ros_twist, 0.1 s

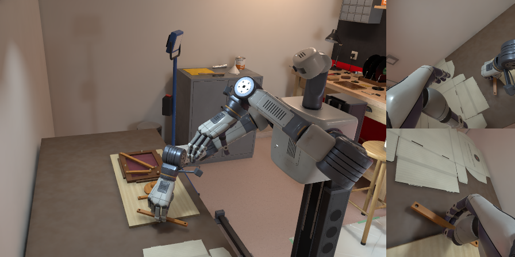R 625 14 893, 2 -13 -99, 61 78 -9, 11, tips 15 32 125, 24 58 125, 7 58 125, -10 41 63, -21 39 57. L 519 141 1193, 0 0 -100, -100 0 0, 96, tips 15 12 123, 21 -106 124, 4 -106 125, -13 -107 122, -28 -104 102. Base. Camera 893 979 1651, -33 -86 -38, -94 34 4

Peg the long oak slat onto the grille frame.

right_twist: {linear: {x: -0.016, y: -0.145, z: 0.066}, angular: {x: 0.04, y: -0.01, z: -0.24}}
right_gripper: {position: 0.000}
right_thumb: {thumb_x: 0.000, thumb_y: 0.000, thumb_z: 0.000}
right_index: {index_x: 0.000, index_y: 0.000, index_z: 0.000}
right_middle: {middle_x: 0.000, middle_y: 0.000, middle_z: 0.000}
right_ring: {ring_x: 0.000, ring_y: 0.000, ring_z: 0.000}
right_little: {little_x: 0.000, little_y: 0.000, little_z: 0.000}
left_twist: {linear: {x: 0.000, y: 0.000, z: 0.000}, angular: {x: 0.00, y: 0.00, z: 0.00}}
left_gripper: {position: 0.096}
left_thumb: {thumb_x: 0.000, thumb_y: 0.000, thumb_z: 0.000}
left_index: {index_x: 0.000, index_y: 0.000, index_z: 0.000}
left_middle: {middle_x: 0.000, middle_y: 0.000, middle_z: 0.000}
left_ring: {ring_x: 0.000, ring_y: 0.000, ring_z: 0.000}
left_little: {little_x: 0.000, little_y: 0.000, little_z: 0.000}
cmd_vel: {linear: {x: 0.000, y: 0.000}, angular: {z: 0.00}}
